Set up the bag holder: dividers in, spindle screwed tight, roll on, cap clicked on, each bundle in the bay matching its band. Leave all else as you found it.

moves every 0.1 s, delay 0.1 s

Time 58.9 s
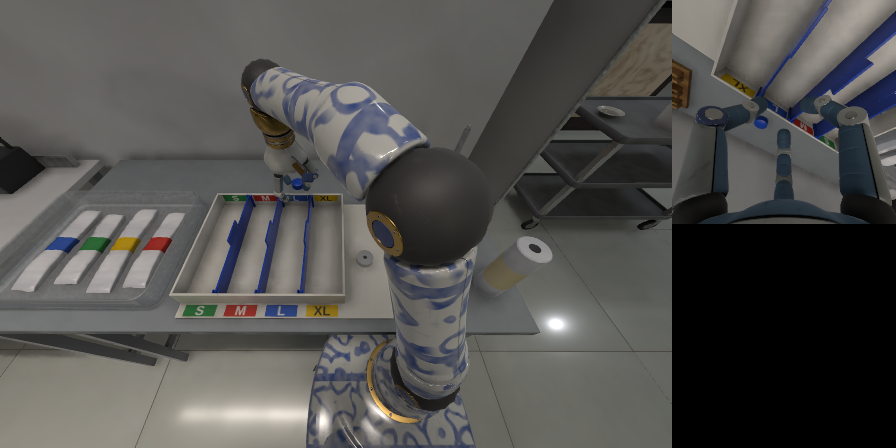C552 R477598360501599516401503488044t500470647i526515646m474515646e521535282 E500552

R550489518503496496500
R550489519503496496500
R550490519503496497500
R550490519504496497500
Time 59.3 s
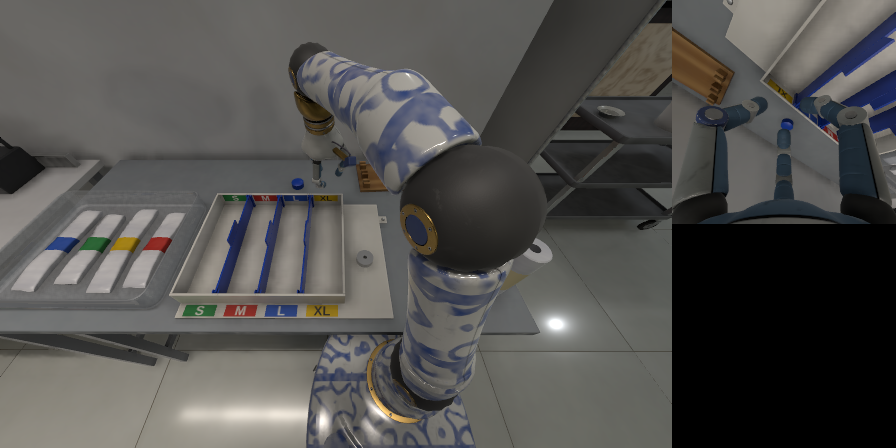C552 R501593369506598521402510481044t500470647i526515646m474515646e528533280 E500552

R550489519504496496500
R550490518503496496500
R550490519503496496500
R551490519504496496500
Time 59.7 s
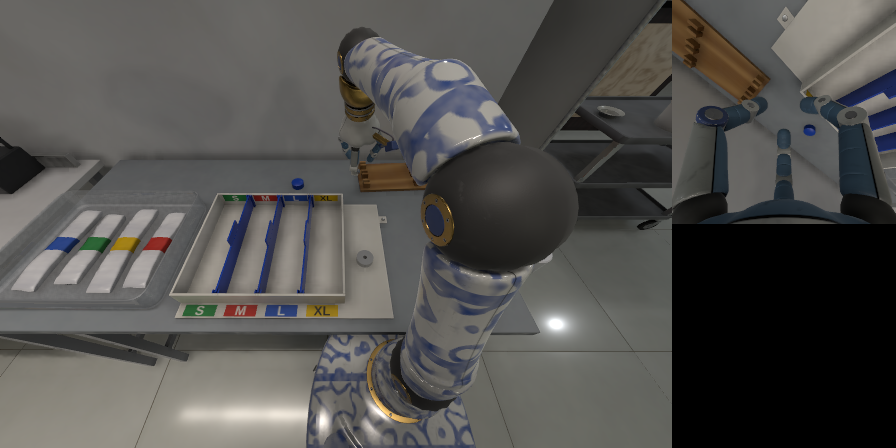C552 R520589376508596526404514476044t500470647i526515646m474515646e531533280 E500552

R550490519504496496500
R551490519503497496500
R550489519503497496500
R550490519504496496500
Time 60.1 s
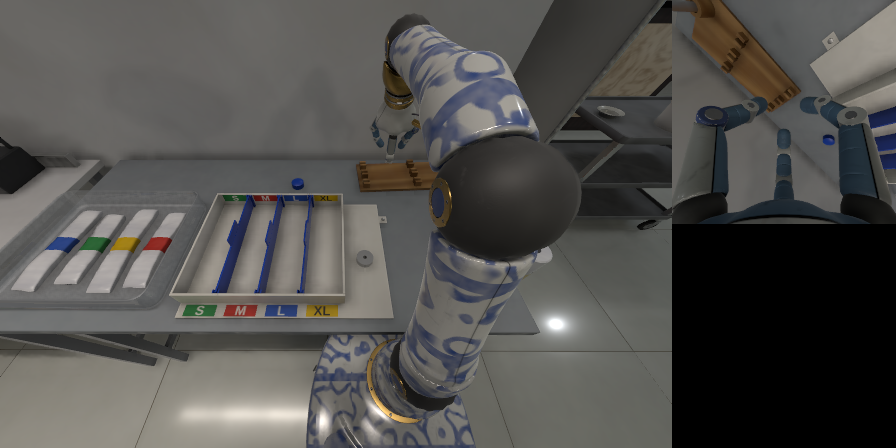C552 R541585384512594531406521472044t500470647i526515646m474515646e534534284 E500552

R551490519504496496500e503505516
R551490519503496496500
R550490519503496496500
R551490519504497496500
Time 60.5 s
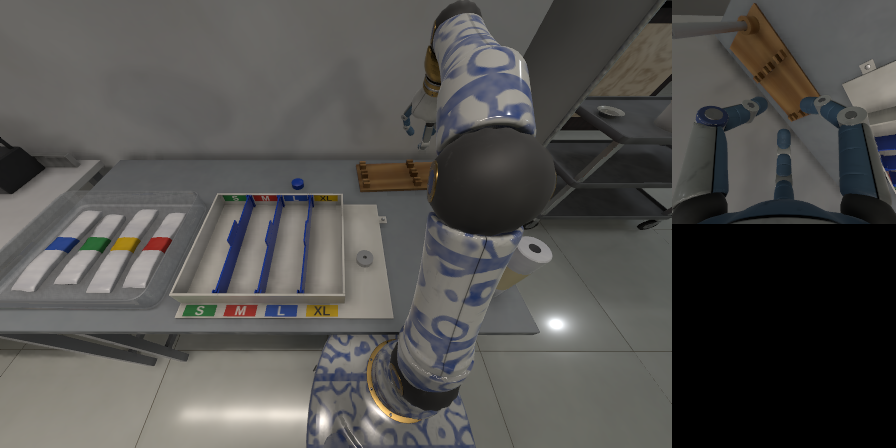C552 R565580392515592536410528467044t500470647i526515646m474515646e537537294 E500552

R551490518504497496500
R550490519504497496500
R551490519503496496500
R551491519503496495500
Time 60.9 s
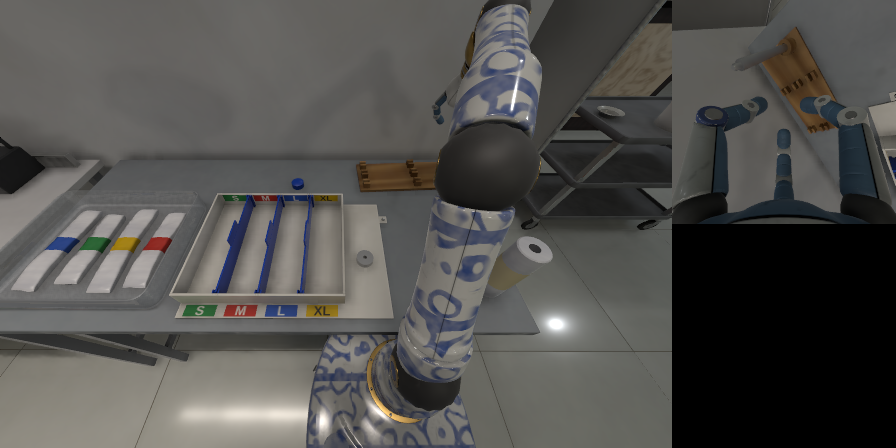C552 R584576399518590540413533464044t500470647i526515646m474515646e542541302 E500552

R548495518504497496500
R543500516504498496500
R532505511503498497500
R517509506
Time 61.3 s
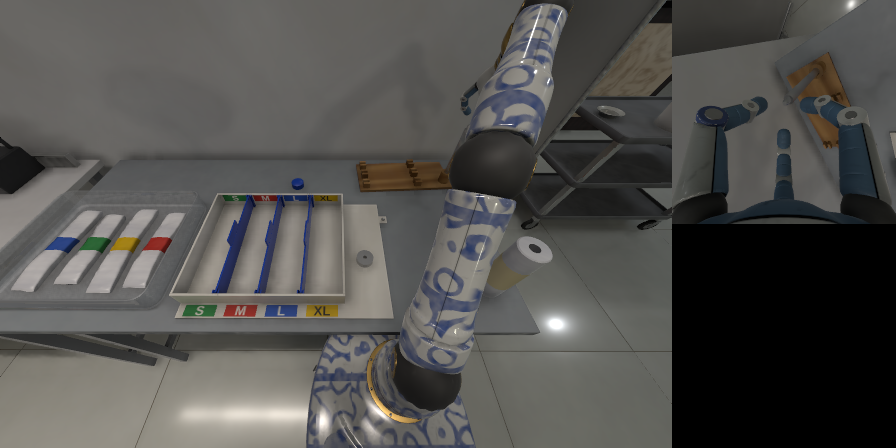C552 R603574407521587545417540461044t500470647i526515646m474515646e554549313 E500552

R506508502
R501506501
hold
R499501500
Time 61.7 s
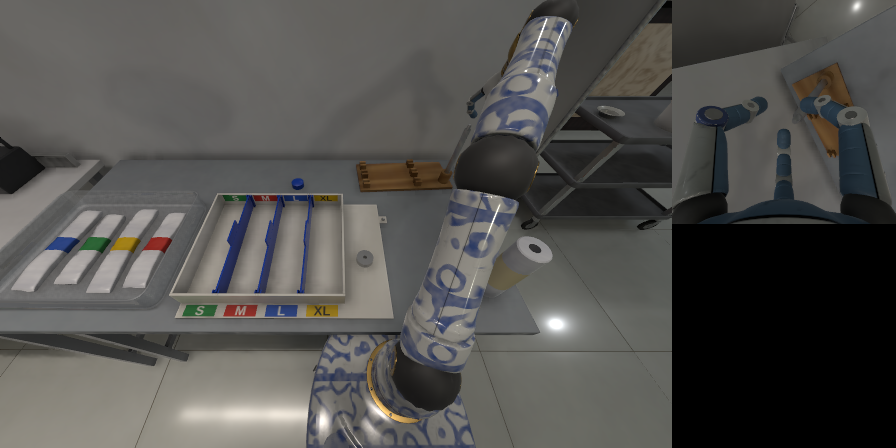C552 R608577408521586546418541461044t500470647i526515646m474515646e556551314 E500552

hold
hold
hold
R495501503499500501500
R489504506497499502500
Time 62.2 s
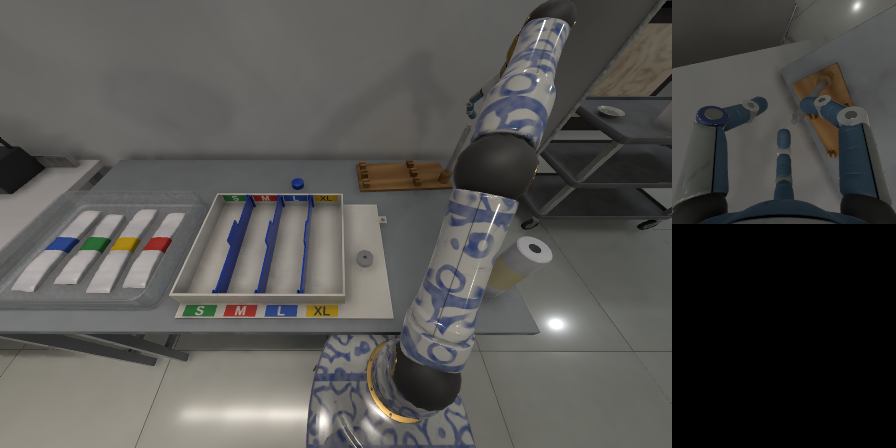C552 R608578408521586546418541461044t500470647i526515646m474515646e556551313 E500552

R485514509494499504500
R485524509492500505500
R491532507492500505500
R497535503492500504500t500503500i498499500m502499500
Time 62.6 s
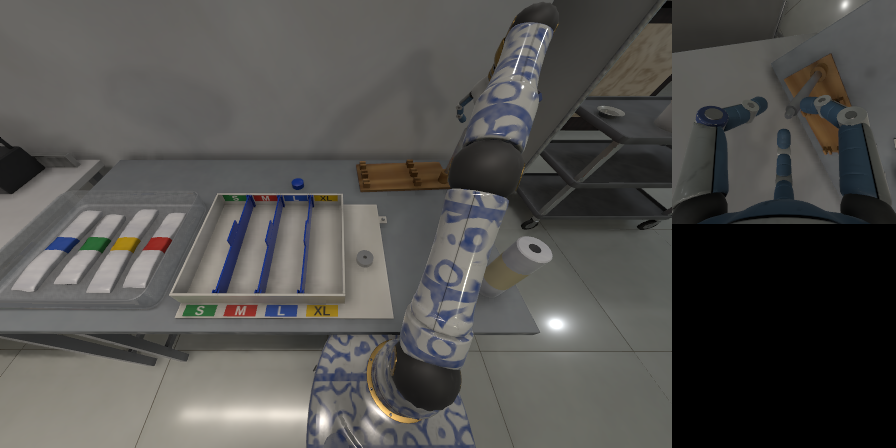C552 R602585412516591538416533457044t500470647i526515646m474515646e558558321 E500552

R500533500493500503500t500505500i496498500m504498500
R500529500495500502500t500505500
R500521500497500501500t500501500i499499500m501499500
R500514500498500501500t500506498i493496498m507496498
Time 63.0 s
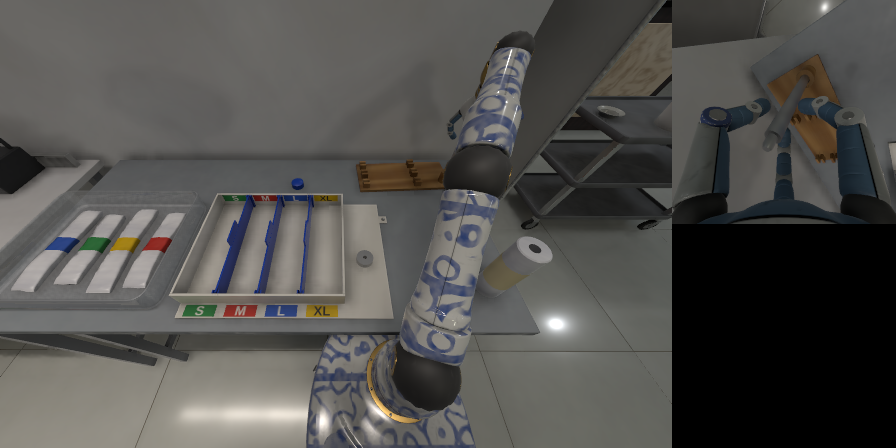C552 R602597412513594531415526455037t500474647i523513646m477513646e559561323 E500552

R500508500t500501500i499499500m501499500
R500504500t500506498i493496497m507496497
Rt500498501i502501501m499501501
Rt500498501i502501501
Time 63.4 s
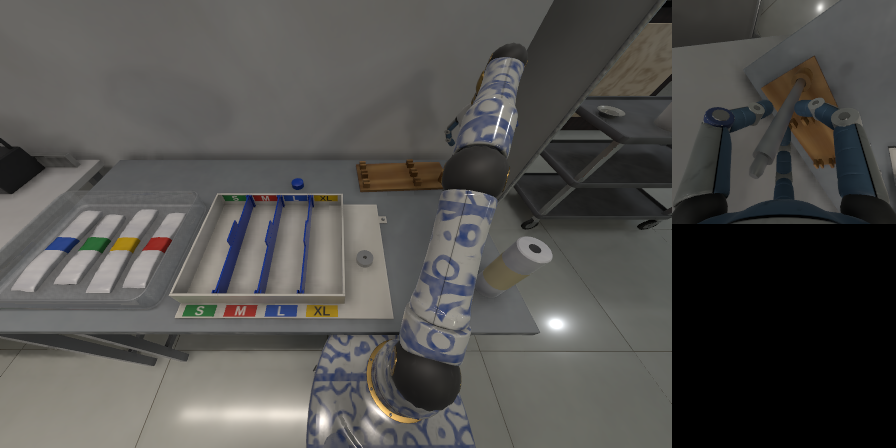C552 R602601412512595529414525454026t500479645i518510645m482510645e558561324 E500552

R501499500t500500501i501501502m499501502
Rt500504500i497498501m503498501
Rt500505500
Rt500505500i496497500m505497500
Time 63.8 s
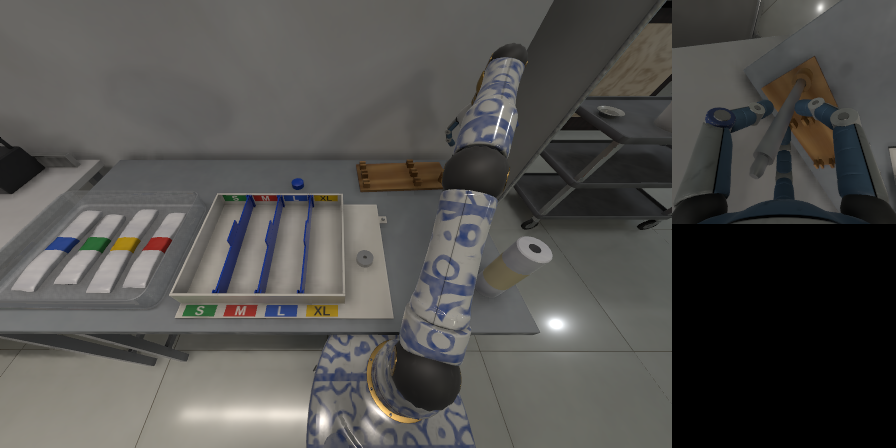C552 R602601412512595529414525454028t500478646i519511647m481511647e559561324 E500552

Rt500505500i495497500m505497500
Rt500505500i495497500m505497500
Rt500505500i495497500m505497500
Rt500501500i498499499m502499499
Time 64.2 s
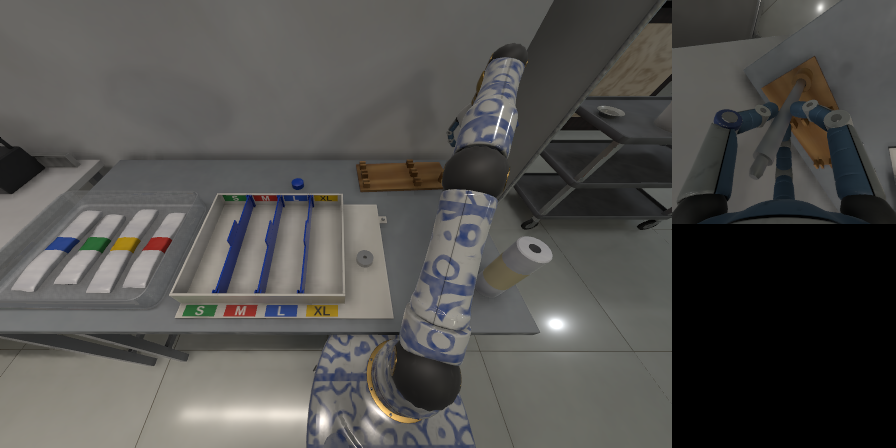C552 R602601412512595529414525454016t500485647i514508647m486508647e559561324 E500552

Rt500508495i488493493m512493493
Rt500516490i479488485m521488485
Rt500521487i474485480m526485480
Rt500520489i475486482
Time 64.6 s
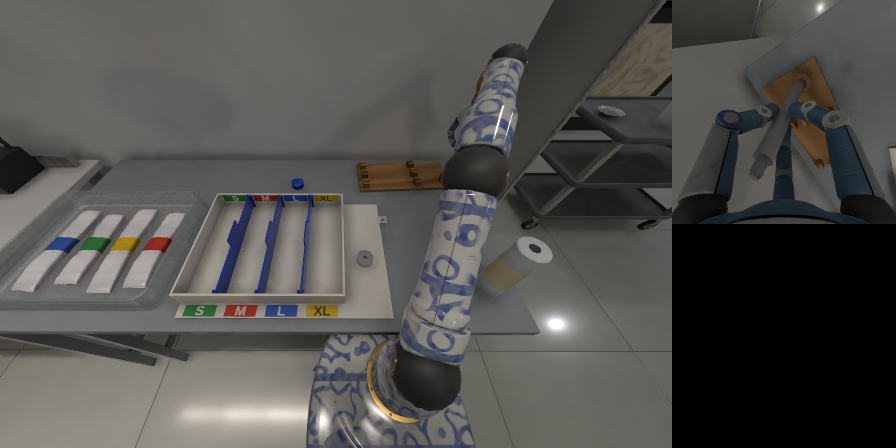C552 R602601412512595529414524454013t500486646i513507646m488507646e559561324 E500552

Rm525486482
hold
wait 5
R500492500
R499484499
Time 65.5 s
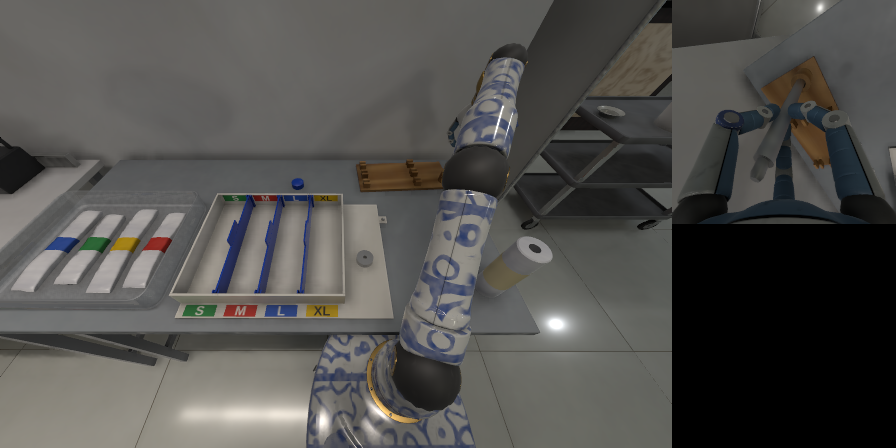C552 R602601412512595529414524454012t500486646i512507646m488507646e559562324 E500552

R499475497502500499500
R498469495503500498500
R496464492505499498500
R491465488505498498500
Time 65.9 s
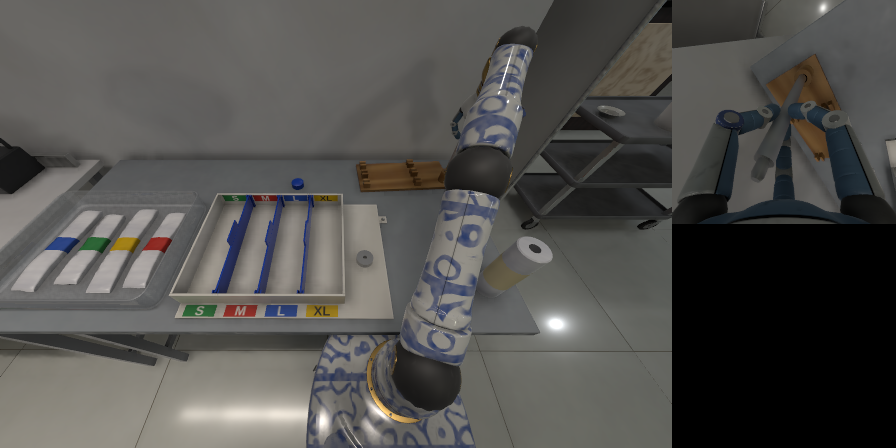C552 R601592411513594531415527455012t500487646i512507646m488507646e560561323 E500552

R480475478502494498500e473465471
R469488468499491499500
R462496461498489500500
R461499459497489500500
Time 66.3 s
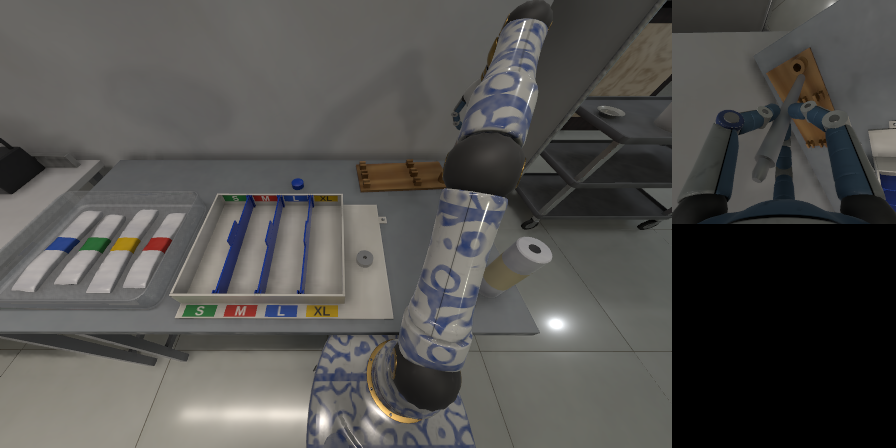C552 R592582401512593535420530448012t500487646i512507646m488507646e548544306 E500552

R461501460496488499500
R460502460496488500500
R461501460496488500500
R461501460496488500500
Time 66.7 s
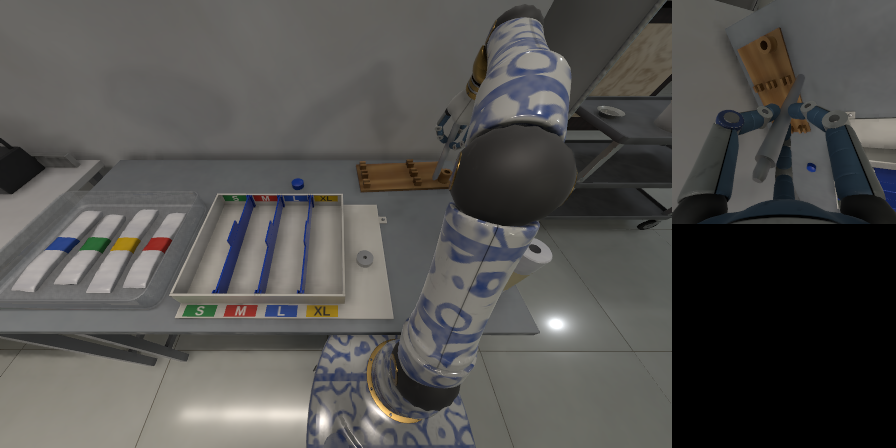C552 R575583384507594534430529434012t500487646i512507646m488507646e541534286 E500552

R461501460496488500500
R461500460496488501500
R462500460497488501500
R461501461497488501500
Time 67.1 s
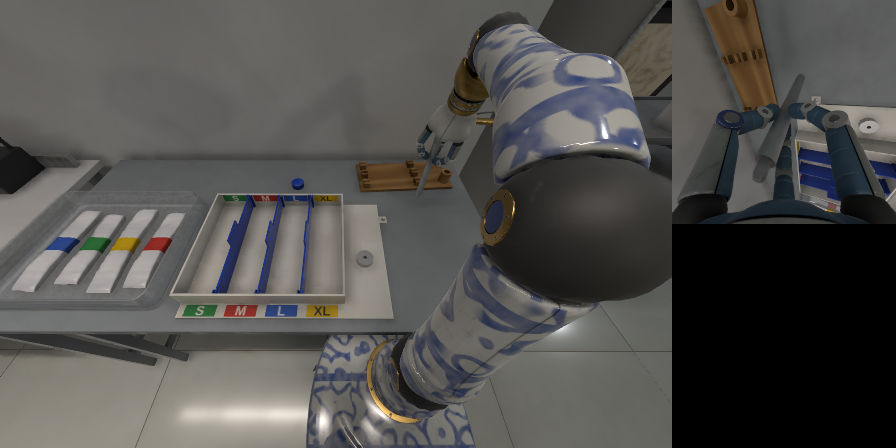C552 R559583368501595531443526422012t500487646i512507646m488507646e541531267 E500552

R461501460497488501500
R461501460497489501500
R461500460497489501500
R461500461498488501500
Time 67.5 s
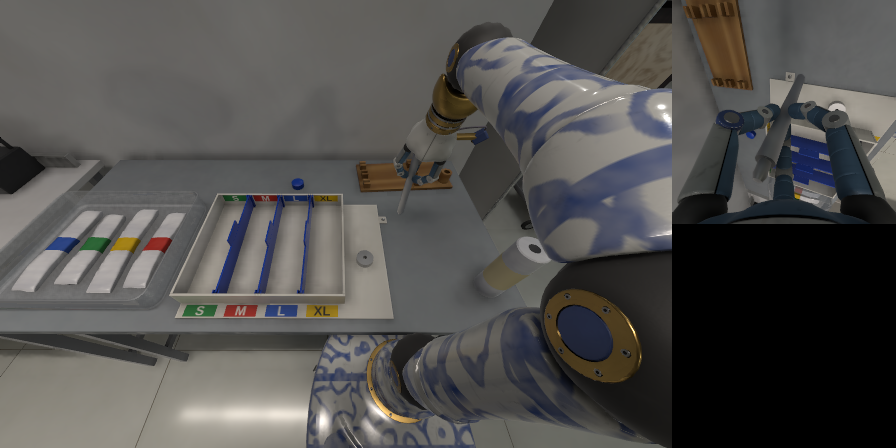C552 R542584351496596528457524413012t500487646i512507646m488507646e544531251 E500552

R462502461498488501500
R463504461498488501500
R467509466498489501500
R472513472498492501500
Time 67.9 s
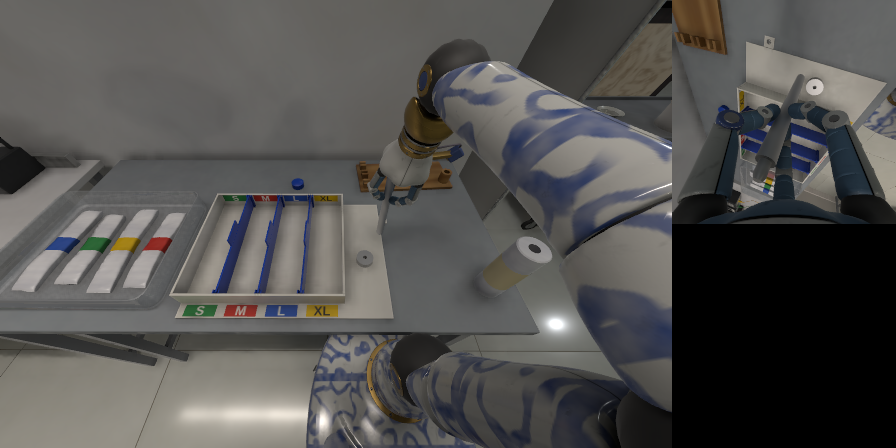C552 R528585337491596526470522407012t500487646i512507646m488507646e547533241 E500552

R483514483498495501500
R493512493
R498509499
R499505500
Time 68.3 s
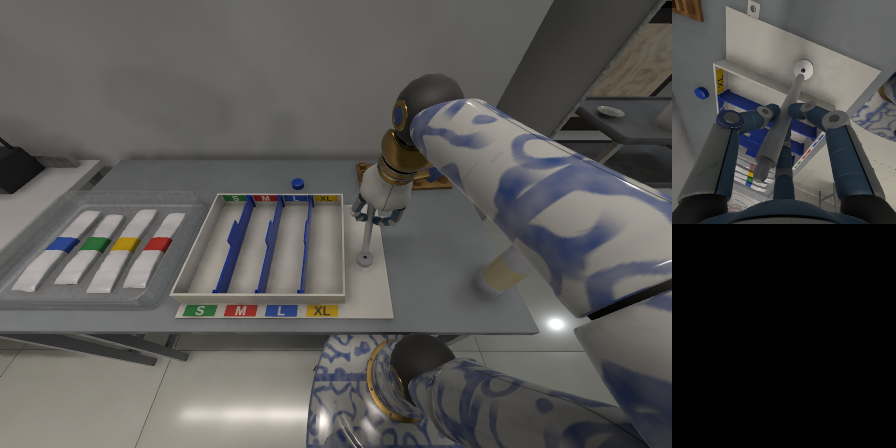C552 R520592329488596524478521405012t500487646i512507646m488507646e549535236 E500552

hold
hold
hold
R503503502500500501500
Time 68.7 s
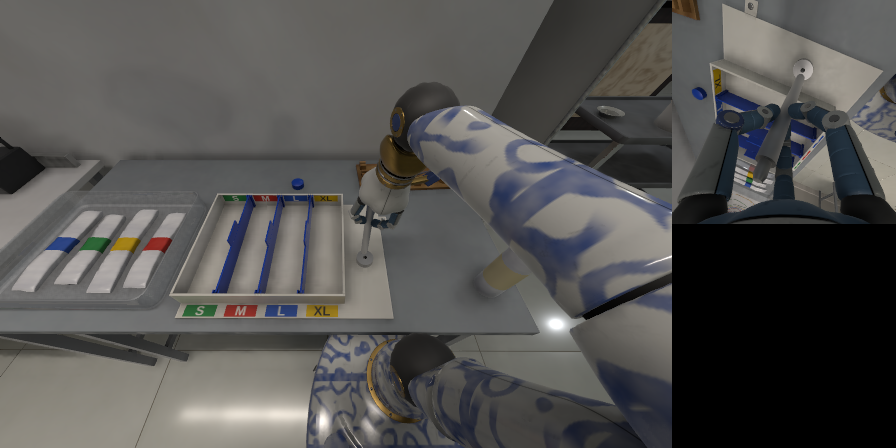C552 R520593329488597523478520405012t500487646i512507646m488507646e549535236 E500552

R506507503
R505509503t500519489i476487484m526485481
R503509501499500500500
R501507501
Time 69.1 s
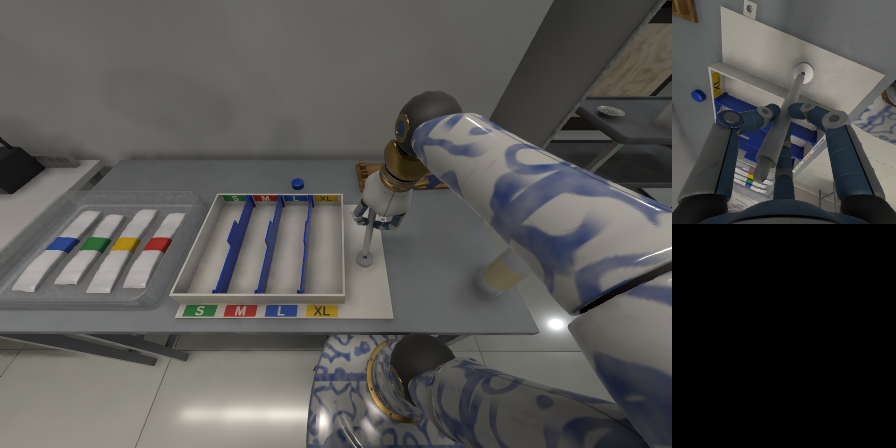C552 R522596330487597523478520404012t500487646i512507646m488507646e549535237 E500552

R501504500500500500500
hold
hold
hold
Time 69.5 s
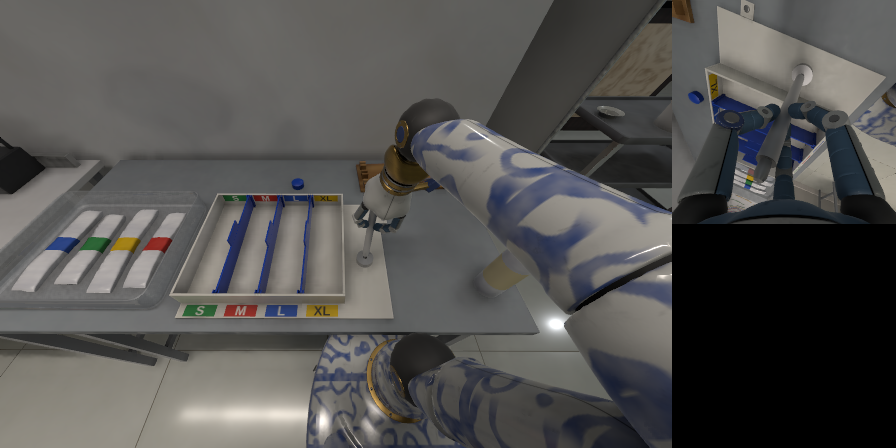C552 R522597330487597523478520404012t500487646i512507646m488507646e549535236 E500552

R500502500
R500504499
R500505500499500500500
R500505500
R500505500
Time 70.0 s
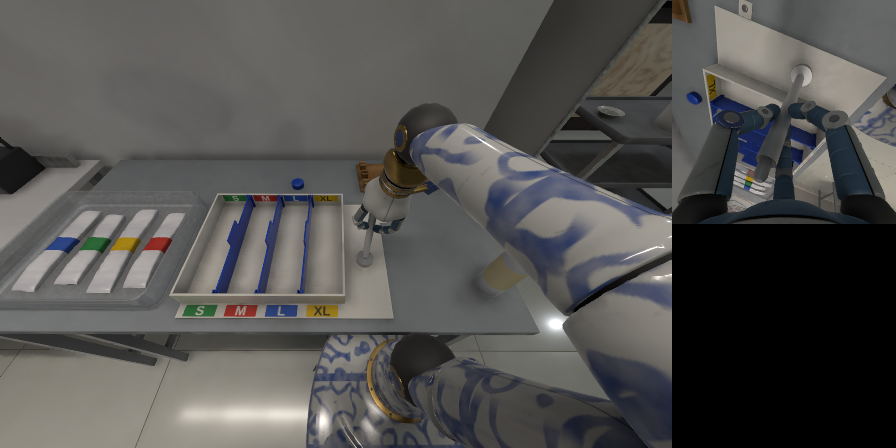C552 R522599330487597522478519404012t500487646i512507646m488507646e549535237 E500552

R500503500
R500501500
hold
hold
R499500501496505498500
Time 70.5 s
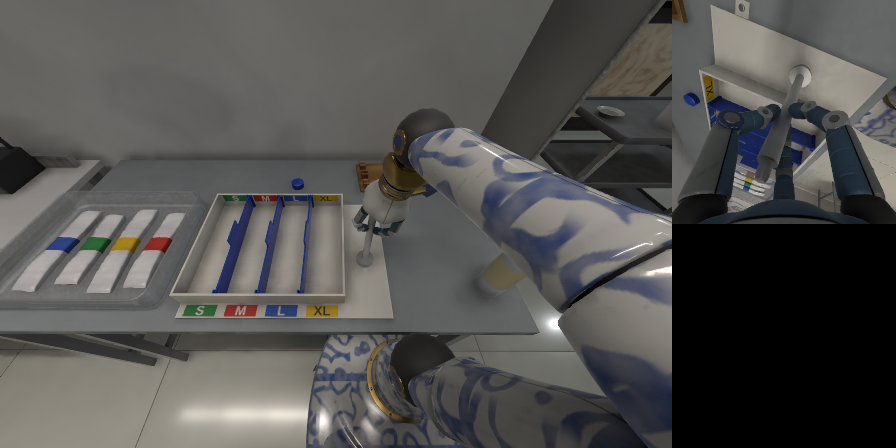C552 R522600329487597522478519404012t500487645i513507646m488507646e549535237 E500552

R499500501491511497500
R499501502489514496500
R500501502489514496500i475486482m525484481
R500502501489514495500
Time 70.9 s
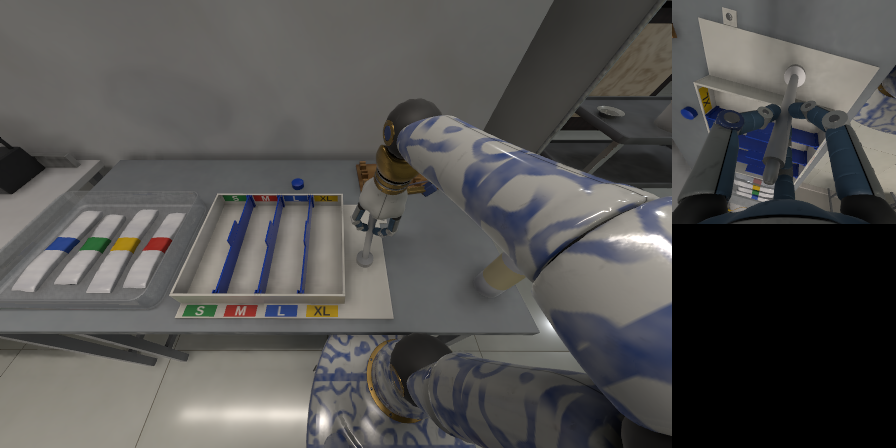C552 R522600329493599513467510406011t500487645i513507646m488508646e546533242 E500552

R500502501489517495500
R500502501493532498500
R501502500497547499500
R501502499499555500500t500516491i473487481
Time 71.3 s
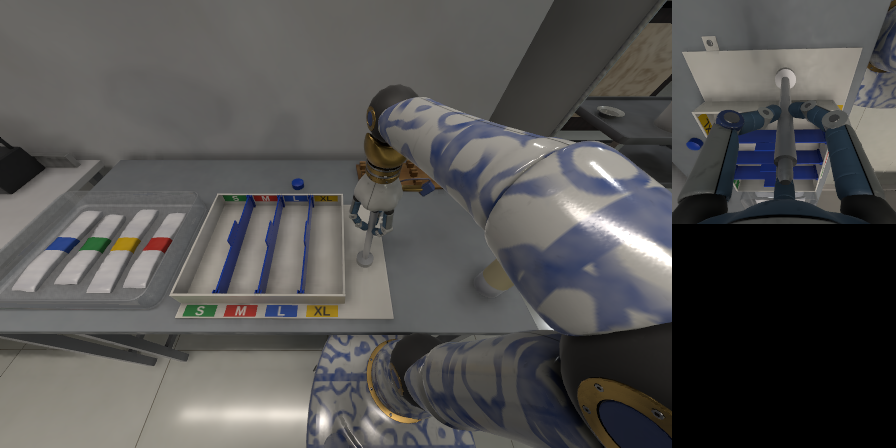C552 R522601330500600501434501425011t500488644i514507647m489508646e542531251 E500552

R501502499499558500500
R501502499499558500500
R501502499499558500500
R500502499500558500500
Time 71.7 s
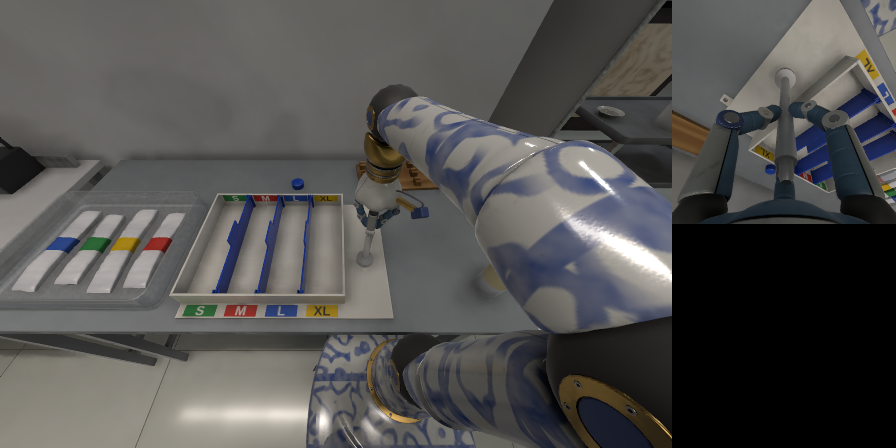C552 R522601330500600500400500497011t500488644i513507647m489508646e540531250 E500552

R500502499500558500500
R500502499500558500500i472487480m523483482
R500502499500558500500
R500502499500558500500
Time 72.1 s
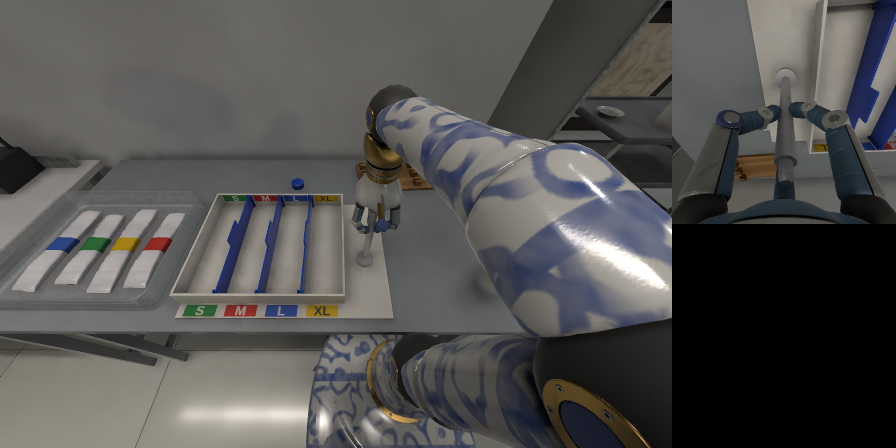C552 R522601329501600501430500572011t500488644i513507647m489508646e538531250 E500552

R500502499500558501500
R500502499500558501500
R500502499500558500500
R500502500500558500500
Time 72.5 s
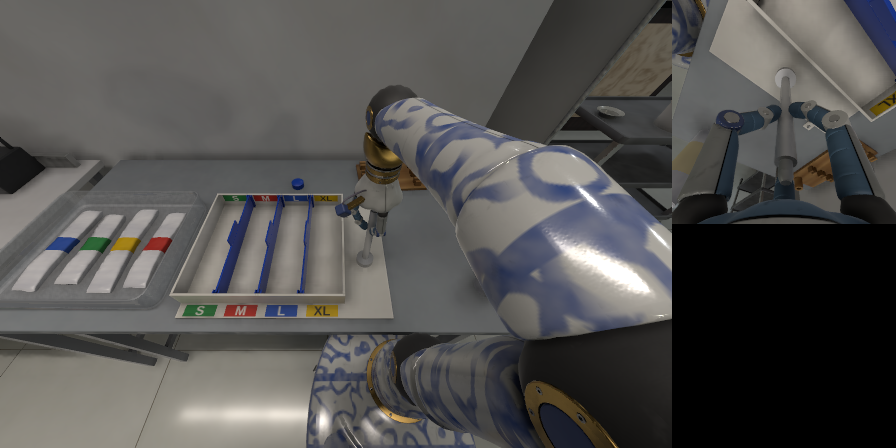C552 R522601329500600500496500600011t500488644i513507647m489508646e536531249 E500552

R500502500501558500500t500515492i471488480
R500502500501558500500
R500502500501558500500
R500502500501558500500e489502497
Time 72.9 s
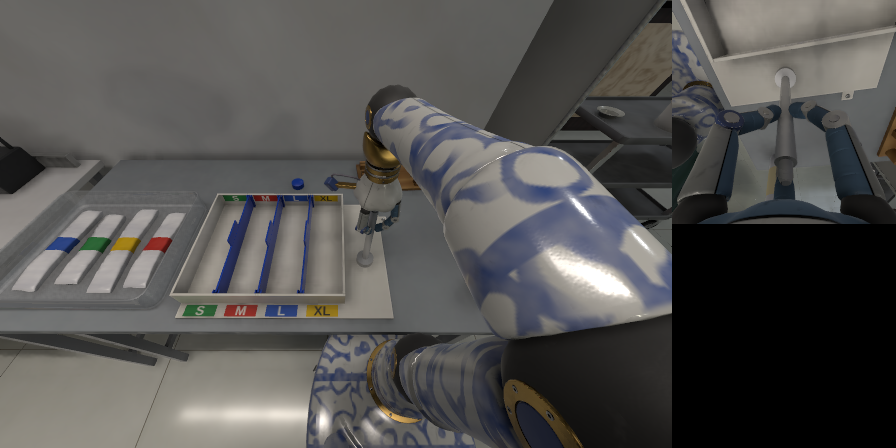C552 R522601329500600500578500563011t500488644i513507647m489508646e533532249 E500552

R500502500501558499500
R501502500500558499500
R501502500500558500500
R501502500501558500500
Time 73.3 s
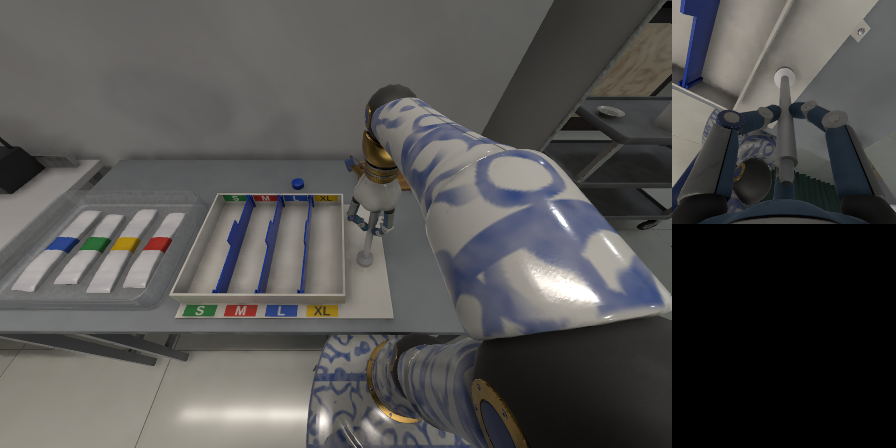C552 R521601329500600499599500486011t500488644i513507647m489508646e529532249 E500552

R501502500501558499500
R501502500500558499500
R501502500500554499500i471488479
R501502500500535499500
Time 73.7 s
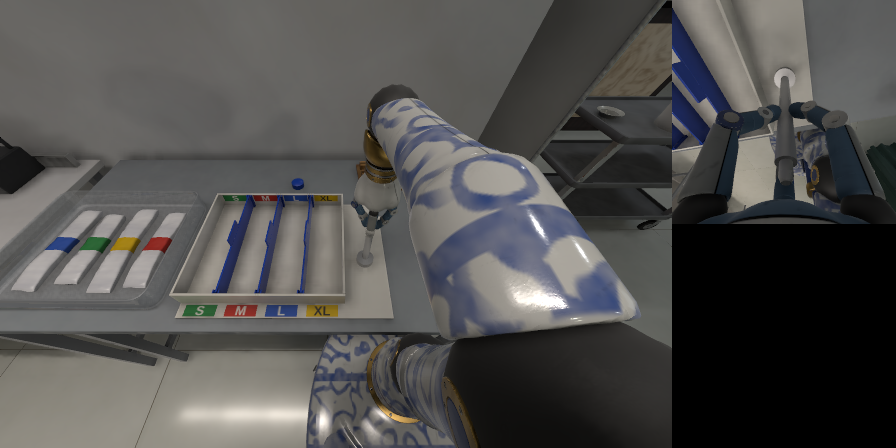C552 R521601329499600500565501424011t500488644i513507647m489508646e526533249 E500552

R501502499500515499500
hold
hold
R501502499500498499500t500512494i477490485m518487487
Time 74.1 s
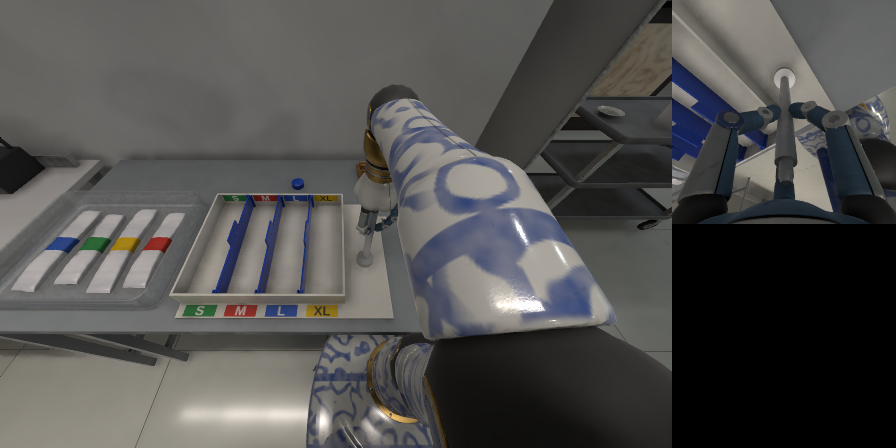C552 R521601330499600500538501407011t500488644i513507647m489508646e524533248 E500552

R502502499500496499500t500504498i492497496m507495496
R502502499499490500500t500499500i501500500m500500501
R501502499499482500500t500499500i501501500m499501500
R501502499500466500500t500499500i502501500m499501500
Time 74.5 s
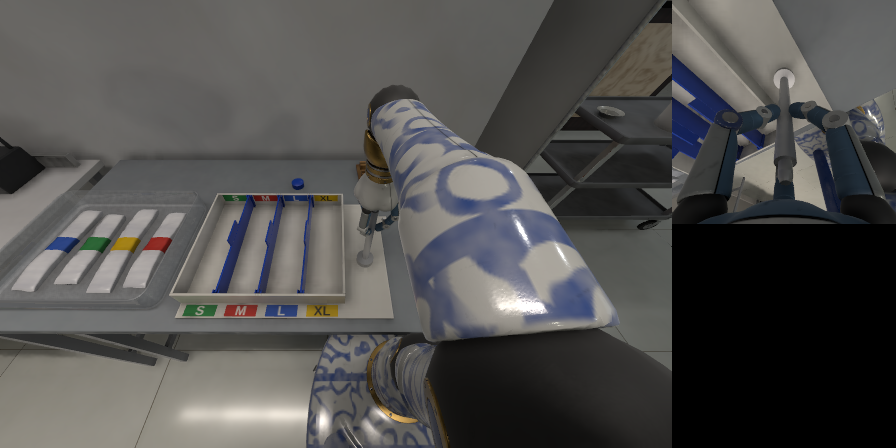C552 R522601329499600500547500412014t500486645i514508647m487508647e525533248 E500552

R501501499500451500500t500499500i502501500m499501499
R501501499500444500500i502501500
R500500500500443500500t500500499m499501500
R500500500500443500500
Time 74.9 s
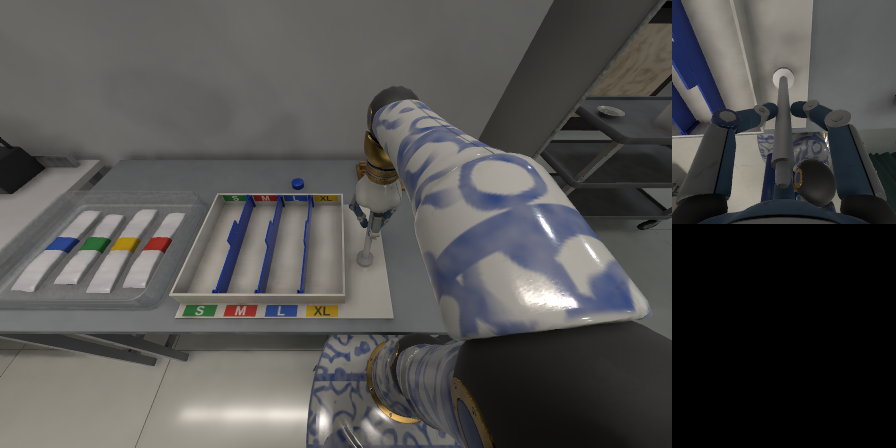C552 R522601329500600500592500462018t500484645i516509647m486509646e529532248 E500552

R500500500500443500500
R500500500499443500500
R500500500499443500500
R501500500500443500500
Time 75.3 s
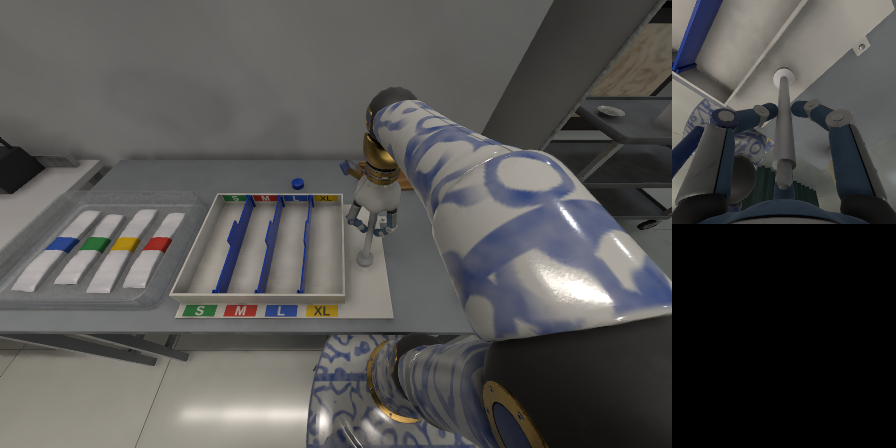C552 R522601329500600500595500532019t500484645i516509647m485509646e532532249 E500552

R500500500500443501500
R500499500500443501500
R500500500499443500500i501501500m499501500
R500500500500443500500t500499501
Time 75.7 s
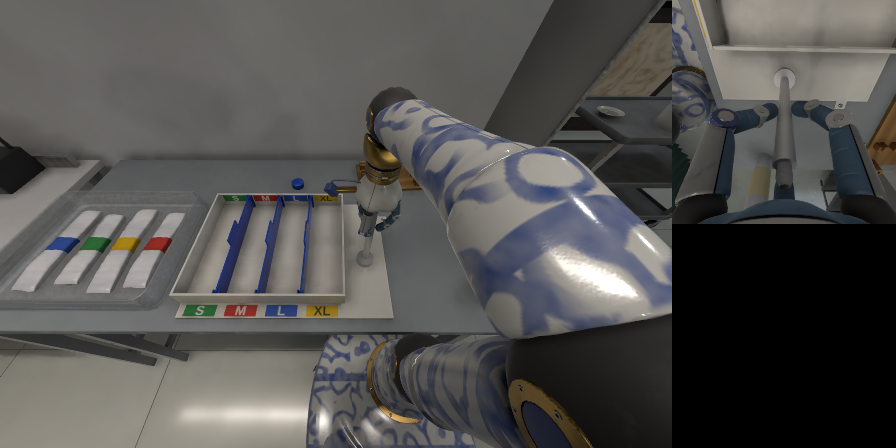C552 R522601329500600500531500595019t500484644i516509647m485509646e535531249 E500552

R500500500500443500500t500498501
R500500500500443500500t500498502m499500501
R500500500499443500500t500498501
R500500500499443500500
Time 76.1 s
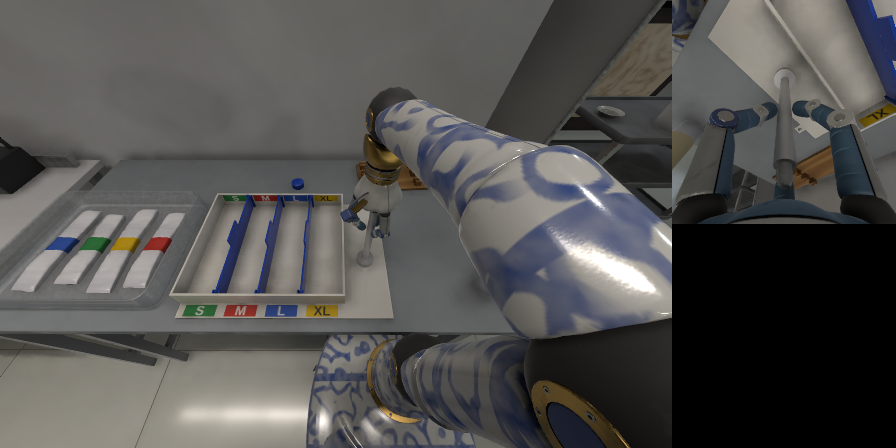C552 R522601329500600500451500587022t500482646i517510647m484510646e538531250 E500552

R500500500499443500500t500499500m499500500
R500500500500443500500
R500500500500443500500
R500499500500443500500
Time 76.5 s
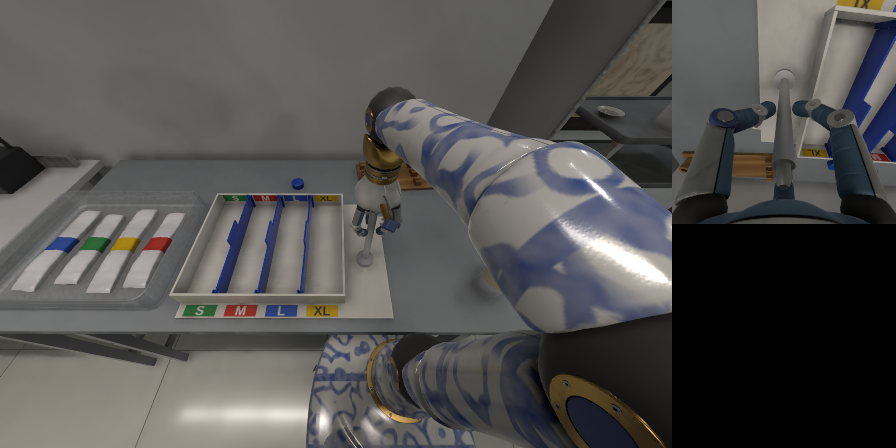C552 R522601329500600500403500523023t500481646i517510647m483510647e540531250 E500552

R500499500499443500500
R500500500499443500500
R500500500500443501500t500502501i497498500m503498500
R500500500500443501500t500504501i495497500m505497500
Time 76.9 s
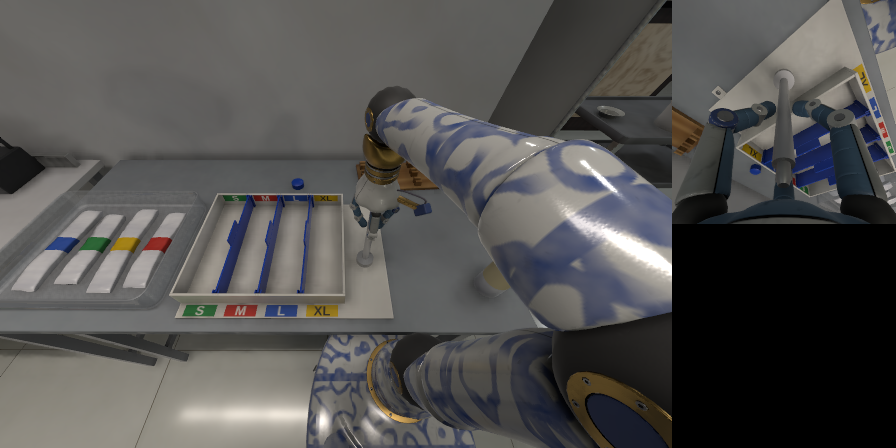C552 R522601329500600500417500444023t500481646i517510647m483510647e542531251 E500552

R500500500500445500500t500505500
R500500500500458500500t500506500i495497500m505497500
R500500500500475500500t500501500m501500500
R500500500500495500500t500508496i490493494m511494494
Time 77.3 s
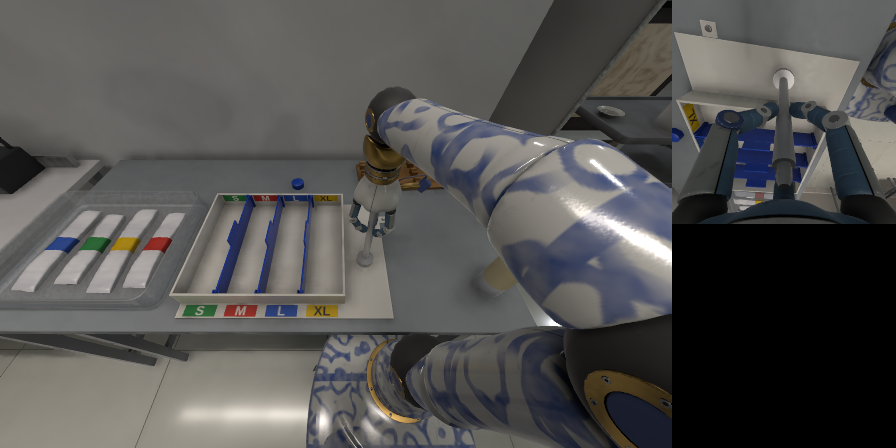C552 R522601329500600500470500404015t500485648i513508648m486507648e544531251 E500552

R500500500500513500500t500516490i481488486m521489486
R500500500500533500500t500522487i474484480m527485480
R500499500500548500500i475486481
R500499500500556499500
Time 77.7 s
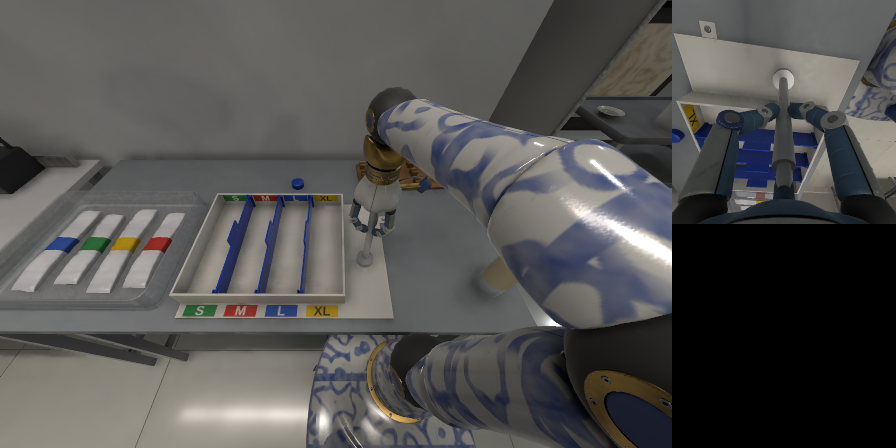C552 R522602329500600500453500412011t500486646i512506646m488507646e543531251 E500552

R500499500500558499500e491500498
R500499500501557500500
R500499500501558500500
R501499500500558500500
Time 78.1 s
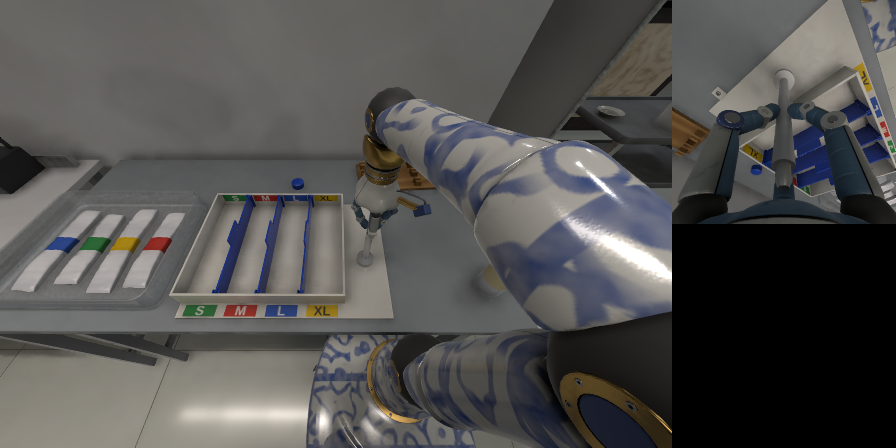C552 R522602329500600500401500483011t500486646i511507646m488507646e540531250 E500552

R501499500500557500500
R500499500500557500500
R500499500500557500500
R501499500500558500500
